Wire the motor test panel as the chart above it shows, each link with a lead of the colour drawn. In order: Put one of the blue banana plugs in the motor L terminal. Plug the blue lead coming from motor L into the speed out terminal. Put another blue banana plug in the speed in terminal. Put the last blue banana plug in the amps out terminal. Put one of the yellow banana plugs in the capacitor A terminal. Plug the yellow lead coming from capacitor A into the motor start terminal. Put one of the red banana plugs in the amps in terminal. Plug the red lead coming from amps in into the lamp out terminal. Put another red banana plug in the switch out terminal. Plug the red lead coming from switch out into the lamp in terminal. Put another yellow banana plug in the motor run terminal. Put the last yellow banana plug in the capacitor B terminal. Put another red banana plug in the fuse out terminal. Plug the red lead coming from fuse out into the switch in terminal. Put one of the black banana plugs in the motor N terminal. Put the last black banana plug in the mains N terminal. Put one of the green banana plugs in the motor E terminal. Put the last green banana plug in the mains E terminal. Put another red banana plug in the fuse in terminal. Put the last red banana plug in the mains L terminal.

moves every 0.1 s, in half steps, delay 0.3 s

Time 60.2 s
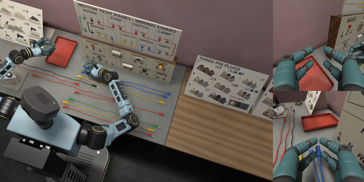C567 R433900463428542555560499580003t519490631i519510631m481513632r481488632e502878364 L382867484576530557560500420023t519520631i519481631m481481631r481519631e293859393

R511486457507550504500m500487495r500514494
R520490463507552504500
R528496468507554504500m500486494
R538498472507554504500
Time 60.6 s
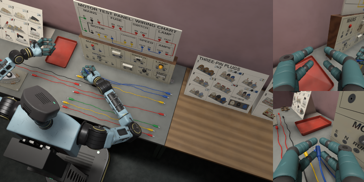C567 R434895455444538573579500561003t519490631i519510631m481512632r481489632e505882352 L382867484576530557560500420023t519520631i519481631m481481631r481519631e293859393

R544504476506556502500m500485494r500515494
R551506481506556502500
R557510487507556500500m500484493r500515493
R563514491506556499500r500516493
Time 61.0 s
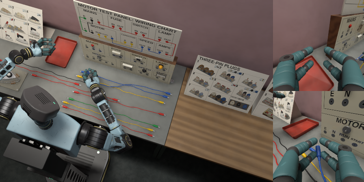C567 R439894450468533589594501534003t519490631i519510631m481512632r481489632e493894337 L382867484576530557560500420023t519520631i519481631m481481631r481519631e293859393

R568518499506556499500m500484493
R572522507506556499500m500483493e387506486
R576526516506552499500r500517492e396502506
R574530525504548498500m500483492e408498523
